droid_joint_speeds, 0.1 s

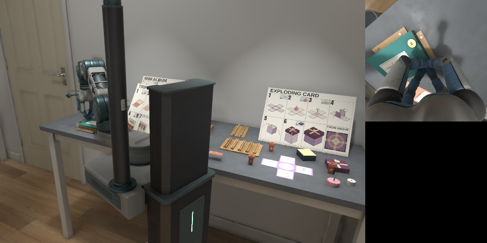R joints -10 26 54 52 1 73 38, 722 -118 58, 0 0 -100, 58 -82 0, 4, tips 0 -12 156, 13 0 156, 0 11 155, -14 0 155. Torso joints 583. Base. Camera -690 555 557, 65 -68 -33, -72 -70 3

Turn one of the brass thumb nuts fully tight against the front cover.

[0.18, -0.27, -0.02, 0.08, 0.10, -0.04, -1.73, 0.84, 0.000, 0.000, 0.000, 0.000, 0.000, 0.000, 0.000, 0.000, 0.000, 0.000, 0.000, 0.000, 0.001, 0.000, 0.000, 0.00]
